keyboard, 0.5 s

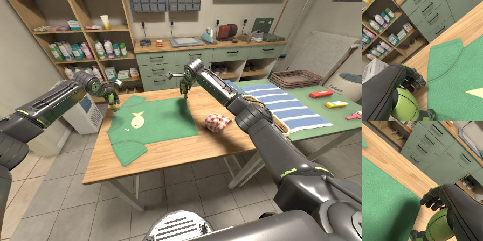R 17 394 595, 1 100 1, -22 0 98, 56, tips 15 14 124, 21 84 126, 4 86 125, -12 85 122, -28 87 109. L -358 413 525, 0 100 1, 21 1 -98, 50, tips 15 -15 124, 21 -79 125, 4 -79 125, -12 -80 122, -28 -82 109. Base. Head -12 45. Camera 470, 0 71 70, 100 0 0

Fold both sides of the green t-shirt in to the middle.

R> a3 f21 w8 x21 thumb 1 21 -2 index 0 -14 -1 middle 0 -8 -1 ring 0 -2 0 little 0 -3 0
